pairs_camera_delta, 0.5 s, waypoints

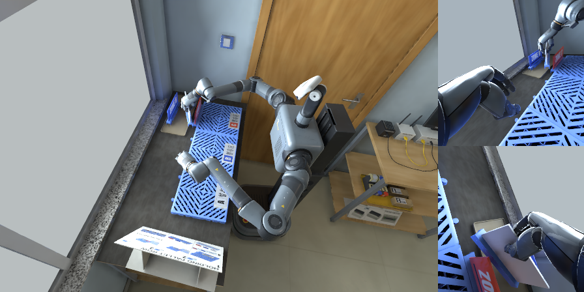R -199 -237 1468, -15 39 91, -92 29 -28, 0, tips 17 37 123, 24 55 124, 6 52 125, -13 49 121. L -151 75 1159, 0 22 98, 74 66 -15, 30, tips 17 -23 124, 26 -70 125, 6 -70 125, -15 -71 121. Base. Camera 1996, 8 -61 -79

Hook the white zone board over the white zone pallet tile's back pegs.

R: position x=+29 y=+54 z=-38 rotation rx=+1.2 ry=-8.4 rz=-11.2 thumb thumb_x=+3 thumb_y=+27 thumb_z=-12 index index_x=-1 index_y=-16 index_z=-7 middle middle_x=+0 middle_y=-9 middle_z=-5 ring ring_x=+0 ring_y=-4 ring_z=-2 | L: position x=-1 y=-27 z=+2 rotation rx=-8.8 ry=+17.2 rz=+27.0 grip=-1 thumb thumb_x=+0 thumb_y=+0 thumb_z=+0 index index_x=+0 index_y=+0 index_z=+0 middle middle_x=+0 middle_y=+0 middle_z=+0 ring ring_x=+0 ring_y=+0 ring_z=+0
